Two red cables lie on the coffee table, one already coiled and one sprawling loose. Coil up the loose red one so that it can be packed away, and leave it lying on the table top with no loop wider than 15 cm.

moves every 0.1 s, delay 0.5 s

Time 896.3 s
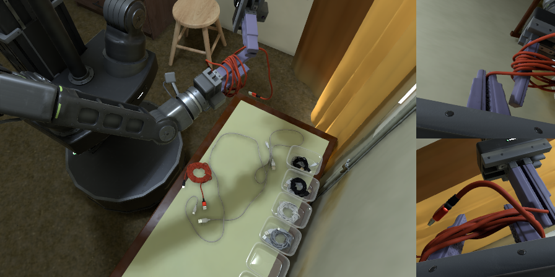C561 R526633381575486565501403477059e404597329 L524616365500511401475596511004e471603497

R491503510498488498500 L511505496503504527500
R491502510498493497500 L510501497502501516500
hold
hold
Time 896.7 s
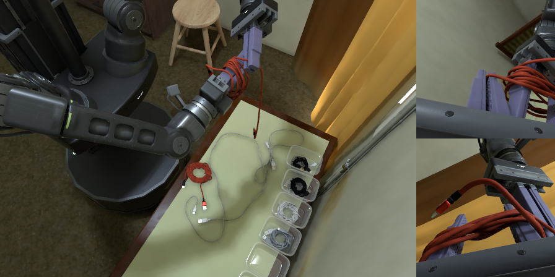C561 R524633381557485581508403477059e412603326 L525620360486516402436574521004e478602487

R491502510
hold
L508497497500497502500
hold
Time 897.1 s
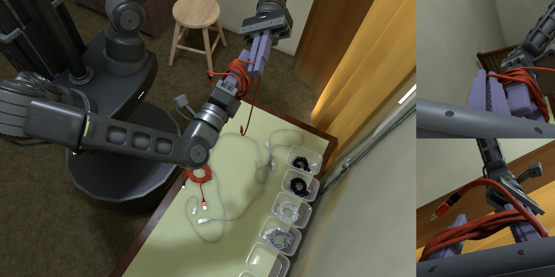C561 R523633381546485587512403477059e415606325 L526622360473514405419551530004e484606484

hold
hold
hold
hold
